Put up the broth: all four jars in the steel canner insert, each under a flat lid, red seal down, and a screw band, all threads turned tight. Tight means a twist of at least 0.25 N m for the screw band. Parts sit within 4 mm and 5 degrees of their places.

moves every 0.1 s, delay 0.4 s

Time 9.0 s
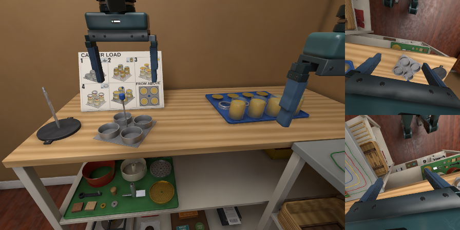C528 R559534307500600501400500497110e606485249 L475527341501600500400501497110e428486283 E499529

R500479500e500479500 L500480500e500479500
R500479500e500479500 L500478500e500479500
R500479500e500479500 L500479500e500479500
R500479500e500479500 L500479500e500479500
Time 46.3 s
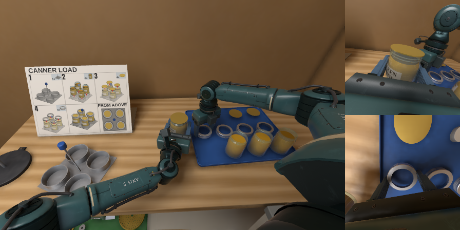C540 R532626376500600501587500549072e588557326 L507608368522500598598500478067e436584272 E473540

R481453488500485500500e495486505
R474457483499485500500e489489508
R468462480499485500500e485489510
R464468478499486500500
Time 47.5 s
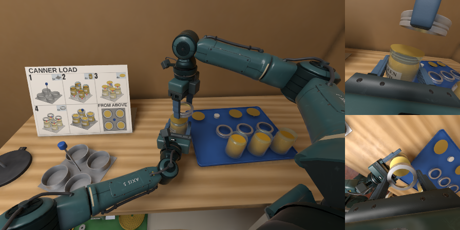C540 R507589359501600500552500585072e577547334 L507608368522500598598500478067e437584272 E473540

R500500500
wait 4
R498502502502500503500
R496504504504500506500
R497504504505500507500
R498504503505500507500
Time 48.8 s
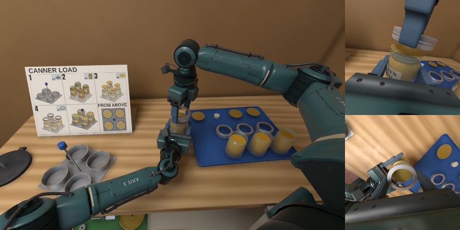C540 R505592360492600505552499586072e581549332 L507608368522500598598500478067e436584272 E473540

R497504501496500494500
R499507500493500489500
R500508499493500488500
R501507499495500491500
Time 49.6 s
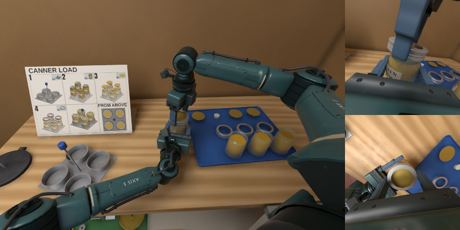C540 R504597360497600501552500585072e576550334 L507608368522500598598500478067e437585272 E473540

R501502500501542499500
R501502500500552499500e500499500
R501502500500553499500
R501501500501553499500
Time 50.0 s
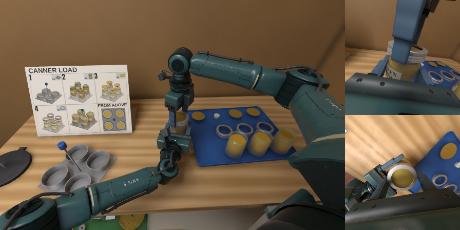C540 R504597360500600500554500584072e575551334 L507608368522500598598499478067e436585272 E473540

R500502500501553499500
R501502500500553500500
R501502500500553500500
R501501500501553499500
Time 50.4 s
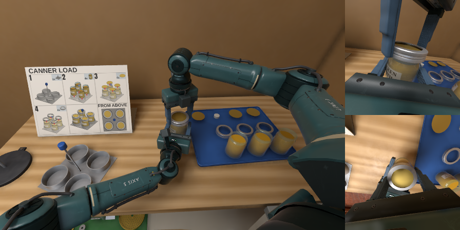C540 R504598360500600500597500525072e575551334 L507608368522501598598500478067e437585272 E473540

R500501500501553499500e500500500
R500502500501553500500
R501502500501553500500
R501502500501553500500
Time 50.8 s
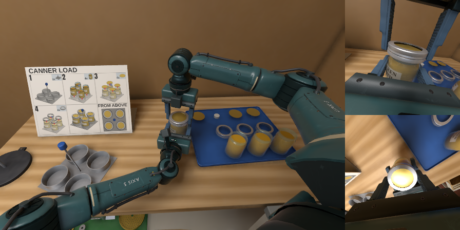C540 R504598360500600500587500451072e574553334 L507608368522500598598501478067e437585272 E473540

R501501500501553500500
R501501500501553500500
R501502500501553500500e500500500
R500502500501553500500
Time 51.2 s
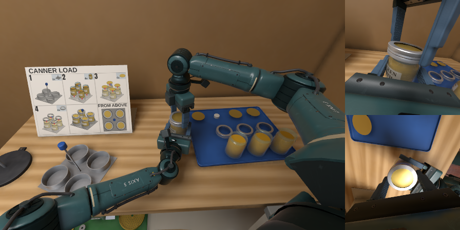C540 R504598360500600500529500404072e574553334 L507608368522500598598501478067e437585272 E473540

R501501500501553500500
R501501500501553499500
R501501500501553499500
R501502500501553500500
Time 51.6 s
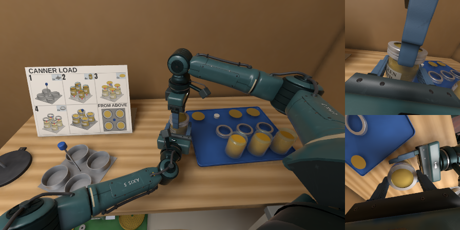C540 R504598360500600500455500411072e574554334 L507608368522500598598501478067e437585272 E473540

R501502500501552500500e502501499
R501501500500552499500
R501501500500553499500
R501501500501553499500
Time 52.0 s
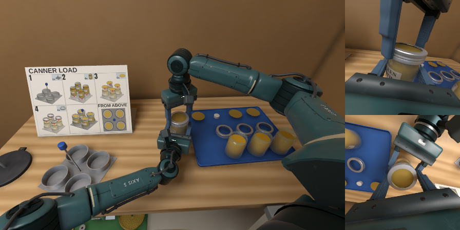C540 R504598360500600500405500468072e574556333 L507608368522500598598500478067e437585272 E473540

R501501499501552499500
R501501500500552499500
R501501500500552499500e500500500
R501501500500552499500
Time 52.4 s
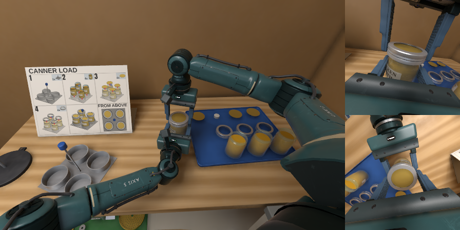C540 R504598361500600500410500543072e574557333 L507608368522500598598499478067e437585272 E473540

R501501499500549499500
R501501499500531499500
R500500500500512499500
hold
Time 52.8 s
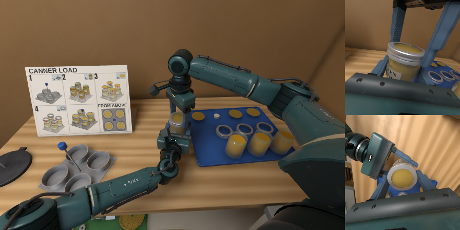C540 R504598361500600500464499593072e574558333 L507608368522501598598499478067e437585272 E473540

hold
R501501500500500500510
R501501500500500500509
hold
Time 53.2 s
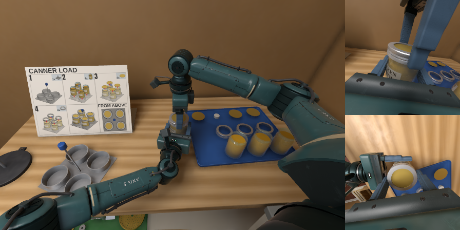C540 R504598361500600501501499600072e573559333 L507608368522501598598499478067e437585272 E473540

hold
hold
hold
R500499499499478500500
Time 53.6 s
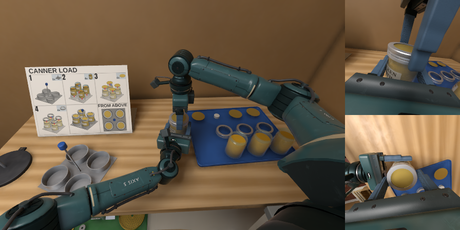C540 R504599361499600501501499600081e574559333 L507608368522500598598500478067e436585272 E473540

R499499499499456500500
R499499499500447500500
R500500500500447500500
R500499500500447500500e501494501
R500499500499447501500
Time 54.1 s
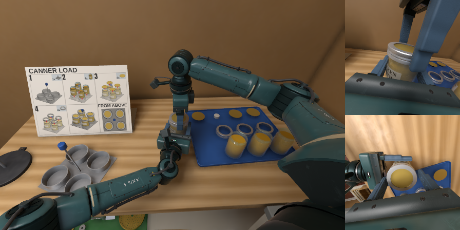C540 R504599361500600500480500598081e573559333 L507608368522500598598500478067e437585272 E473540

R500499500499447501500
R500500500500447500500
R500500500500447500500
R500499499500447500500
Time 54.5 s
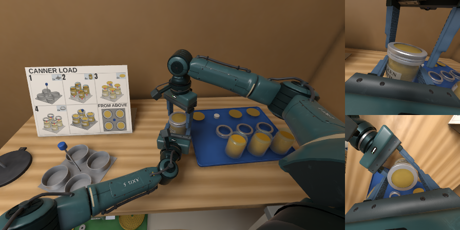C540 R504598360500600501417500555081e574557333 L507608368522500598598500478067e437585272 E473540

R500499499499447500500e501494501
R499499500499447501500
R499499500500447501500
R500499500500447500500
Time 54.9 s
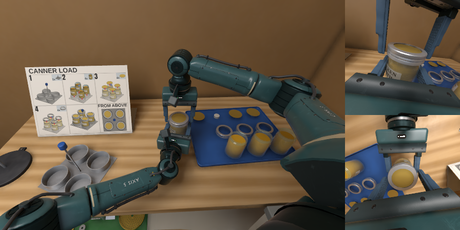C540 R504598360500600500402500481081e574556333 L507608368522500598598500478067e437585272 E473540

R500500499500447500500
R499500499500450500500
R500500500500469500500
R500499500500488500500
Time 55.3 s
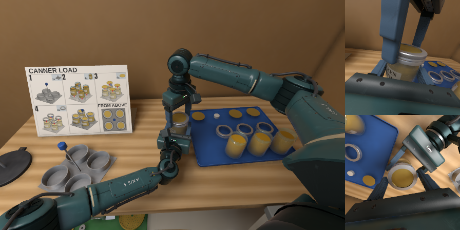C540 R504598360500600500444500417081e574554334 L507608368522500598598500478067e437585272 E473540

hold
hold
R500500500500501500460
R500500500500501500460
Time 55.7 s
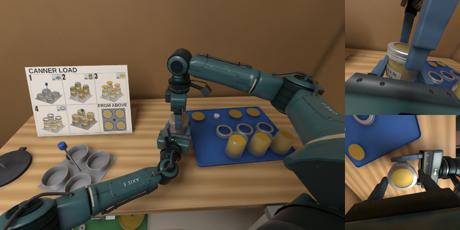C540 R504598360500600501497501400081e574554334 L507608368522500598598500478067e436585272 E473540

R500500500500500500460
R500500500500500500490
R500500499500500500490
R500500499500500500490
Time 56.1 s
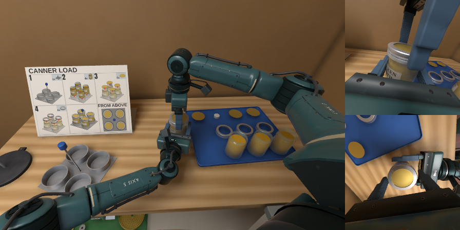C540 R504598360500600501497501400074e574554334 L507608368522500598598500478067e436585272 E473540

hold
hold
R500500500
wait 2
R500500500500521500500e501498500
R500500500500542500500
R500500500500552500500
R500500499500552500500
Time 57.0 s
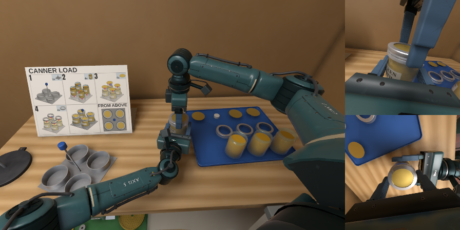C540 R504598360500600500498500400072e574554334 L507608368522500598598500478067e437585272 E473540

R500500499500552499500
R500500500500552499500e499501500
R500501500500552500500
R500501500500552500500
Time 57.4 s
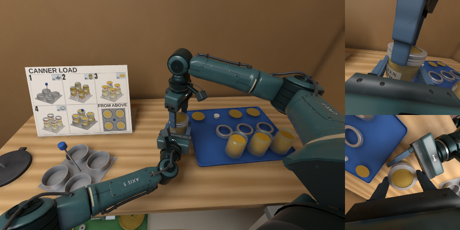C540 R504598360500600500435500424072e574555334 L507608368522500598598500478067e436585272 E473540

R500501499500552499500
R500500499500552499500
R500500499500552500500e500500500
R500500499500548500500
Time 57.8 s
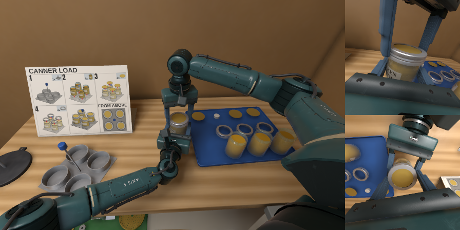C540 R504598360500600500401500490072e574556333 L507608368522500598598500478067e436585272 E473540

R500500500500531500500
hold
R500500500
hold
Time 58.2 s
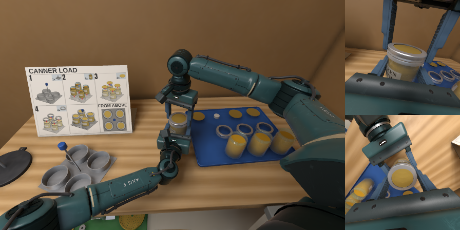C540 R504598360500600501420499559072e574557333 L507608368522500598598500478067e436585272 E473540

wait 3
R500501500
hold
hold
L499498500501498500527
hold
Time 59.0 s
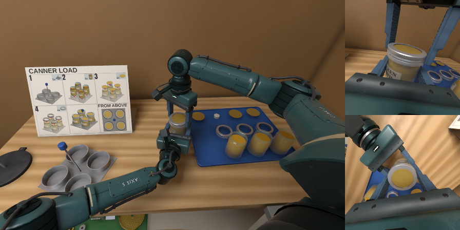C540 R504598360500600501425499566072e574557333 L507608368523500597597500477067e436584272 E473540

hold
R500498500500500500500
hold
hold
hold
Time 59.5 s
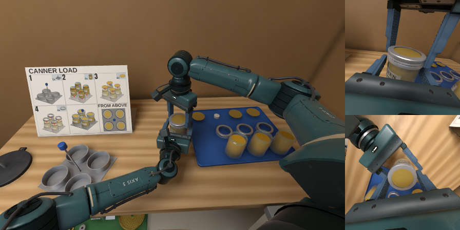C540 R504599360500600500426500568072e574558333 L507607368522499597598500478090e436584272 E473540

hold
R499482500
R499465500
R499453500e497471506
R497450499e497462506
R489452497e492459506 L500500500
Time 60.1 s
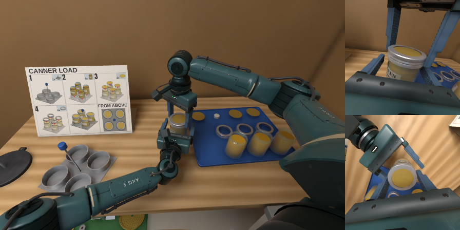C540 R504599360500600500426500568072e573557333 L507608368522500598598500478094e436585272 E473540

R477461493e483463505
R464478489e472476507
R455494487e465490507
R451505485500499501500
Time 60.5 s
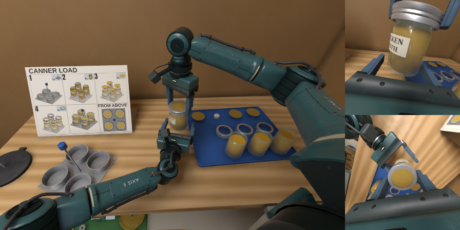C540 R503579360500600500426500568072e571543336 L507608368522500598598500478094e436584272 E473540

R451510485
R451511485
R451511485
R452511484500499500500
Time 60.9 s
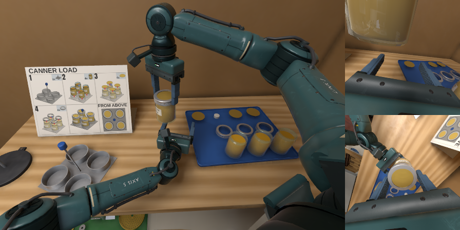C540 R487572355501600500426500568072e557536339 L507608368522500598598500478094e436585272 E473540

R452511485e454501494
R452511485e454500491
R452511485
R453514485
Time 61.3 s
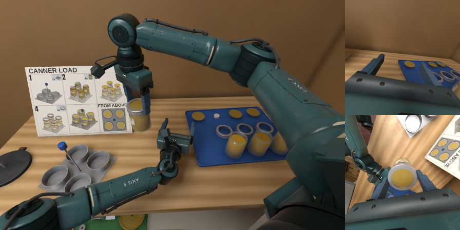C540 R467577348500600500426500567072e538538339 L507608368522500598598500478094e437585272 E473540

R455518486
R460525487500499500500
R466529489
R478529493
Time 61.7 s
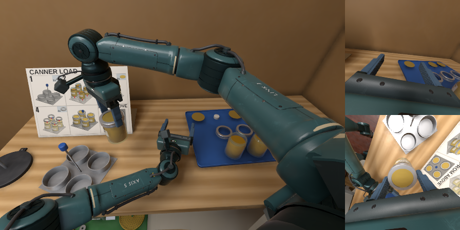C540 R446584342500600500425500567072e518541333 L507609368522500598598500478094e437585272 E473540

R490525497
R498515500
hold
hold
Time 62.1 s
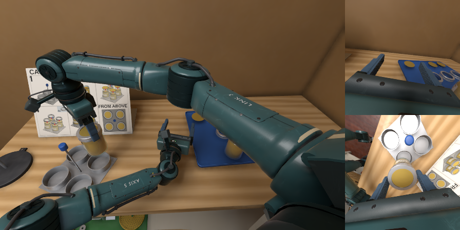C540 R430595337500600500425500566072e504546325 L507609368522500598598500478094e437585272 E473540

hold
hold
hold
hold
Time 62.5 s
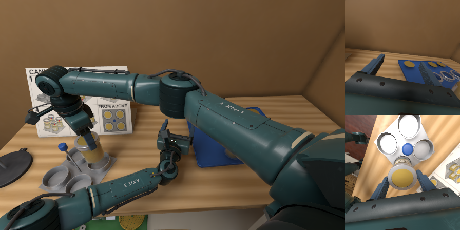C540 R428600336500600500425500566072e503548325 L507609368522500598598500478094e437585272 E473540

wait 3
R500510501
R501520501501500500500
R501523501
R501519500
R501515500
R500512500
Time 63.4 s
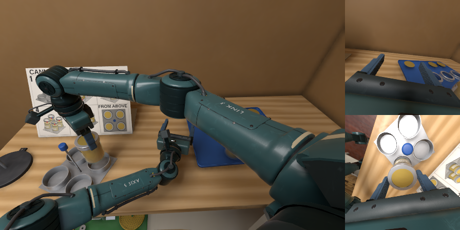C540 R428603337500600500425500566072e503551324 L507609368522500598598500478094e437585272 E473540

R500509500
R500507499
hold
R500500500
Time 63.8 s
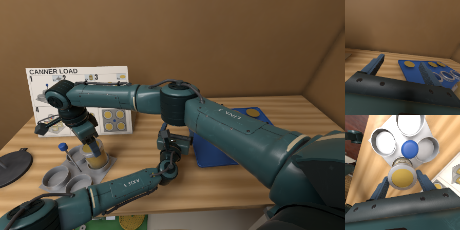C540 R429611337500600501425500566072e503554324 L507609368522500598598500478094e437585272 E473540

hold
hold
R500501500500500500512
hold
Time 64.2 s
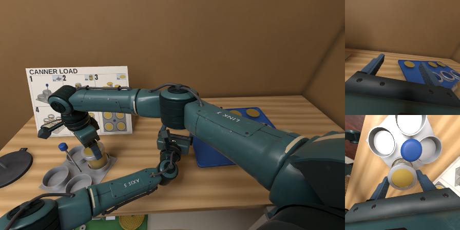C540 R429614337500600501425499566072e503555323 L507609368522500598598500478094e437585272 E473540

hold
hold
hold
hold
R500483500500499499496
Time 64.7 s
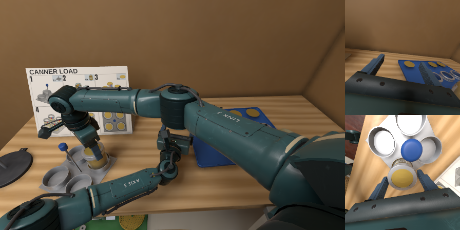C540 R429614337500600501425499566084e503556323 L507609368522500598598500478094e437585272 E473540

R502466502499497499500
R514464509499488500500e515481513
R530474519499478500500e530484521
R542485526500471500500
R546494529500467500500
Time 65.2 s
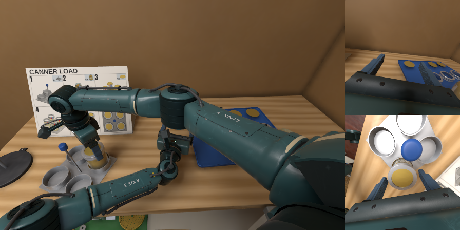C540 R429609337500600501424500565080e503552324 L507609368522500598598500478094e437585272 E473540

R547498530499465500500
R548500530499463500500
R548500530499460500500
R548500530499458500500e540496508
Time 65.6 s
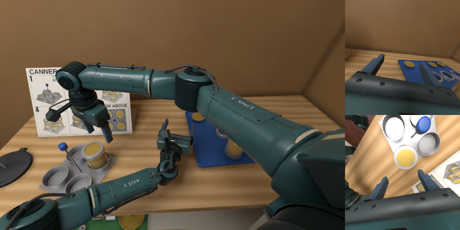C540 R442599345500600501407500536080e519548333 L507609368522500598598500478094e437585272 E473540

R548500529500457500500
R548499527500456500500
R549500523499456500500
R550499518499456500500
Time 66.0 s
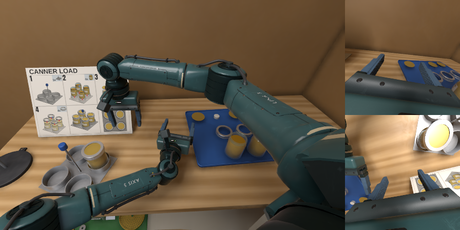C540 R462599358500600500402500481080e537548338 L507608368522500598598500478094e437585272 E473540

R552499511500455500500
R553499504500455500500e547494493
R554500497499456500500
R554499491499456500500
